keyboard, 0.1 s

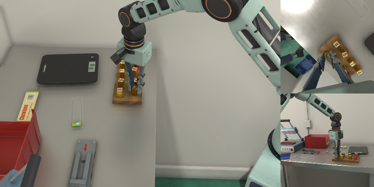R -23 878 972, 1 100 0, -89 1 46, 19. Camera 1829, -1 68 73, 100 1 0

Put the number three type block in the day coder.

> r3 x10
